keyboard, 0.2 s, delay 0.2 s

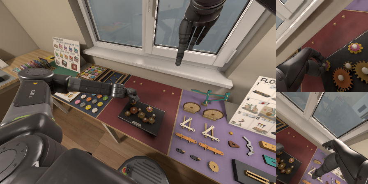R 138 143 300, 0 100 0, 40 0 92, 96, tips 15 -12 123, 21 106 124, 4 106 125, -13 107 122, -28 104 102. L -54 532 402, 0 100 0, -46 0 -89, 7, tips 15 -36 124, 24 -59 126, 6 -57 125, -10 -40 64, -21 -39 58. Camera 575, -2 74 67, 100 3 0

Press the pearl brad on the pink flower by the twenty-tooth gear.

L> a1 r3 x6
